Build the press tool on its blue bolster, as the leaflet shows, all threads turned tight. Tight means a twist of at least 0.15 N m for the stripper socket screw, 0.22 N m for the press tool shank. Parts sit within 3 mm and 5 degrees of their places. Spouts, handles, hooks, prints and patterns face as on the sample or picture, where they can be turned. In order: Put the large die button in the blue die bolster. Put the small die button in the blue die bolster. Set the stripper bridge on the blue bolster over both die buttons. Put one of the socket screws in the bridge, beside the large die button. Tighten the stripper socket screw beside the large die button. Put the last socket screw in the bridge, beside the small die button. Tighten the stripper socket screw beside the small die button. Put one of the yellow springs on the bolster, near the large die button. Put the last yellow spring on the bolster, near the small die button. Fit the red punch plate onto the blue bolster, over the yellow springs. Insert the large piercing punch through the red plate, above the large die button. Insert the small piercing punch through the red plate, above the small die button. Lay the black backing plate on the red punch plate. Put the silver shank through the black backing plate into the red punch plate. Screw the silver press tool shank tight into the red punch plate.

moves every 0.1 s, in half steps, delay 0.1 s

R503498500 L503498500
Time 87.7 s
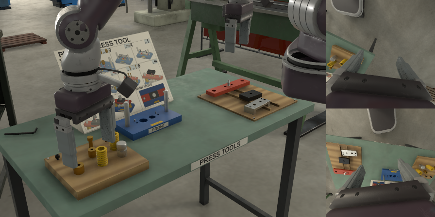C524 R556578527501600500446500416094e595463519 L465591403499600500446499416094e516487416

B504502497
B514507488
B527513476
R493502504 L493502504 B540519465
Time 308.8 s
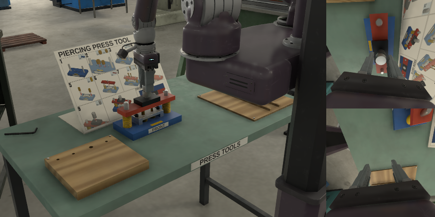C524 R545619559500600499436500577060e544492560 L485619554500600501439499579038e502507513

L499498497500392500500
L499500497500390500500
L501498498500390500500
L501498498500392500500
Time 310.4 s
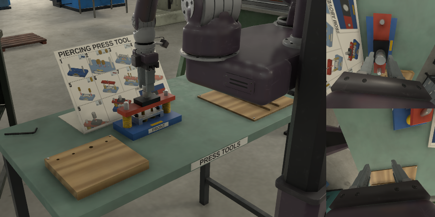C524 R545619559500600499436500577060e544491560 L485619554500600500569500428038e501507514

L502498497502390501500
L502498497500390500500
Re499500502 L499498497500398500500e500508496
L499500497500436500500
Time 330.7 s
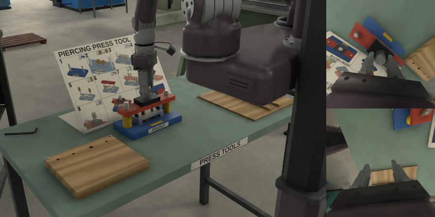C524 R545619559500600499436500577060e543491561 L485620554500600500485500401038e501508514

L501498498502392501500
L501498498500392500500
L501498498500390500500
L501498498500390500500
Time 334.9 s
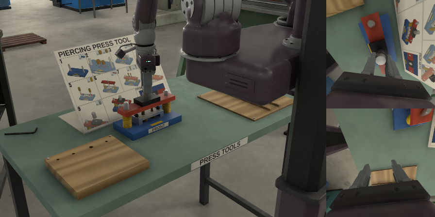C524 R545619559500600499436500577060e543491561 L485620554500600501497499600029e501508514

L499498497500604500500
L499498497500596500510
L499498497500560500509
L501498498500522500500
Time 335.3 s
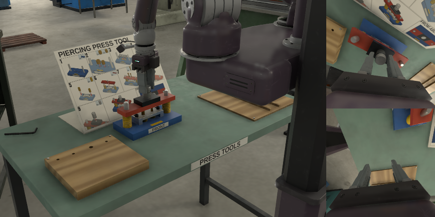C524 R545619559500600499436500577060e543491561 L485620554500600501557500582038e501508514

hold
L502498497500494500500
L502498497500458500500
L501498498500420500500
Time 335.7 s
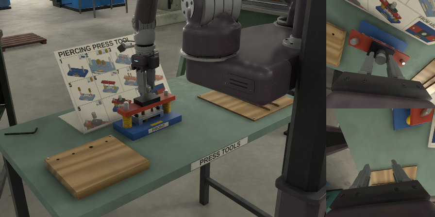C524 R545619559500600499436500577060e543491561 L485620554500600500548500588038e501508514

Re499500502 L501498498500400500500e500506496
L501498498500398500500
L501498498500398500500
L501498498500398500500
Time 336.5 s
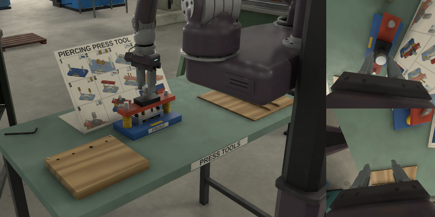C524 R545619559500600499436500577060e543492561 L485620554500600501416499554038e501508514

L501498498500398500500
L501500498500398500500
L501500498500400500500
L501498498500398500500
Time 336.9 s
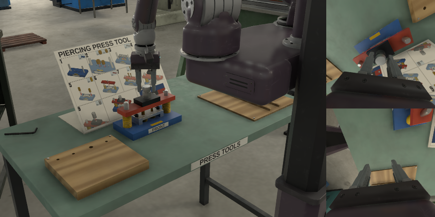C524 R545619559500600499436500577060e543491561 L485620554500600501402500482038e501508514

L501498498500398500500
L501498498500406500500
L501498498500440500500
hold
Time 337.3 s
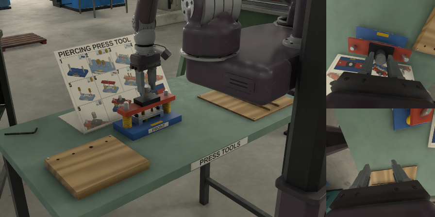C524 R545619559500600499436500577060e543491561 L485620554500600500431500427038e501508514

hold
hold
L501498498500500500462
hold
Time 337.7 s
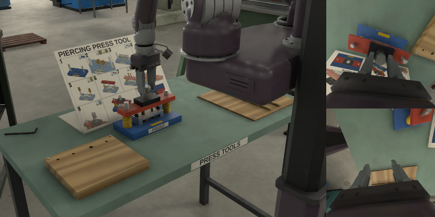C524 R545619559500600499436500577060e543491561 L485620554500600500432500427029e501508514

hold
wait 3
L501498498500538500500
L501498498500576500500
L501498498500590500500
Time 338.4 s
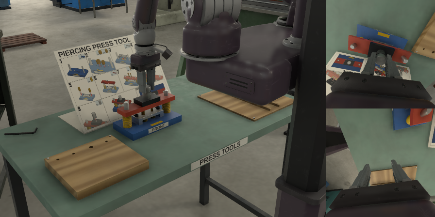C524 R545619559500600499436500577060e543491561 L485620554500600500420500440029e501508514

L501498498500592500500
L501498498500592500500
L501498498500590500500
L501498498500476500500
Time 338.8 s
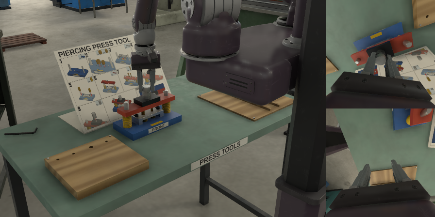C524 R545619559500600500436500577060e543491561 L485620554500600500400500503029e501508514

hold
hold
hold
hold
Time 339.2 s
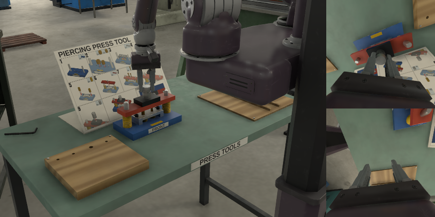C524 R545619559500600499436500577060e543491561 L485620554500600500401500484029e501508515

L502498497500546500500
L502498497500592500500
L501498498500610500500
L501498498500606500500
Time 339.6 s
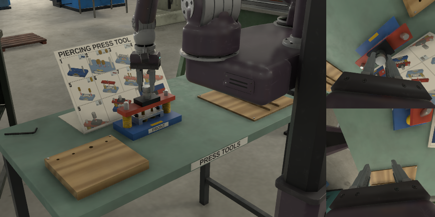C524 R544619559500600500436500577060e543491561 L485620554500600500407500536030e501508515

L501498498500568500500
L503498499500526500510
hold
hold
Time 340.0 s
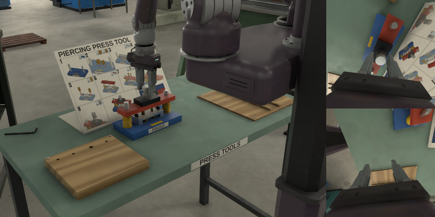C524 R545619559500600499436500577060e543491561 L485620554499600500421499562040e501508515

hold
L499496497
L499488497
L501474498
L502454497
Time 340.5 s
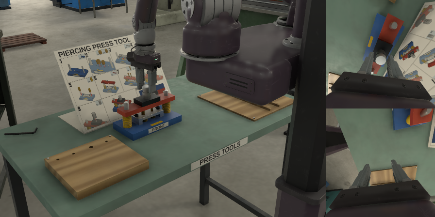C524 R545619559500600499436500577060e543491561 L485619554500600500421499562040e501506514

L505440489500500500530
L516442463
L525450436
L536462414
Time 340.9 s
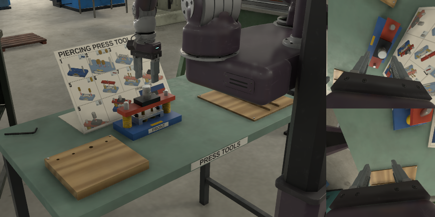C524 R545619559500600499436500577060e543492561 L487607549499600501421499562070e504494507

L539474405
L537482408
L533486419
L525492440
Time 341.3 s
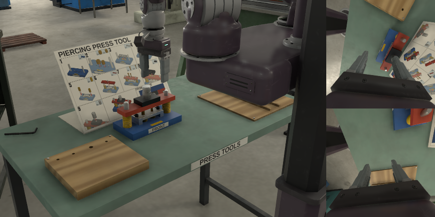C524 R545619559500600499436500577060e543492561 L494602531499600501421499562070e508484497

L516496463
L507498481
L502498492
hold
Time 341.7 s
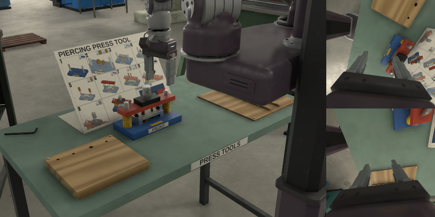C524 R545619559500600499436500577060e543492561 L497601524499600501421499562070e509482494

hold
hold
hold
hold
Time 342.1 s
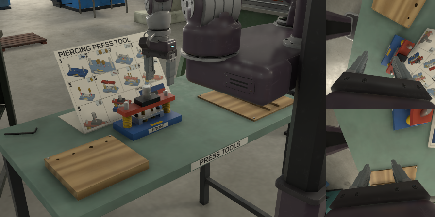C524 R545619559500600500436500577060e543492561 L497601524500600500421500562070e509482494

hold
hold
hold
hold
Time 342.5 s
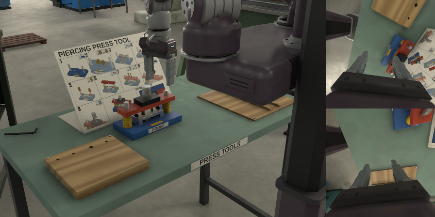C524 R545619559500600500436500577060e543492561 L497601524500600500421500562070e509482494

done
